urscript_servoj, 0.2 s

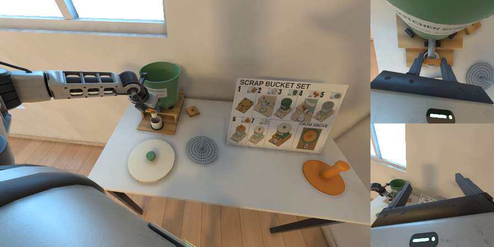R joints 82 54 -14 126 -100 77 7, 389 -180 683, 81 58 -7, 55 -72 43, 110. L joints 62 71 -84 101 -121 53 44, 482 380 128, 42 4 -91, 7 -100 -1, 42. Torso joints 469. Base. Head 26 49. Camera 110 34 580, 59 29 -75, 44 -90 0
servoj([1.4383, 0.9463, -0.2522, 2.2009, -1.7509, 1.3416, 0.1277]) # right
rq_move(0) # right
servoj([1.0839, 1.2450, -1.4651, 1.7643, -2.1190, 0.9182, 0.7703]) # left
rq_move(158) # left
set_torso([0.469])
set_base([0.000, 0.000, 0.0000])
set_head([0.4514, 0.8500])

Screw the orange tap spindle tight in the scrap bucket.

servoj([1.4392, 0.9459, -0.2529, 2.2009, -1.7513, 1.3421, 0.1282]) # right
servoj([1.0840, 1.2519, -1.4657, 1.7585, -2.0933, 0.8985, 0.7071]) # left
rq_move(180) # left
set_base([0.000, 0.000, -0.0001])
set_head([0.4493, 0.8501])
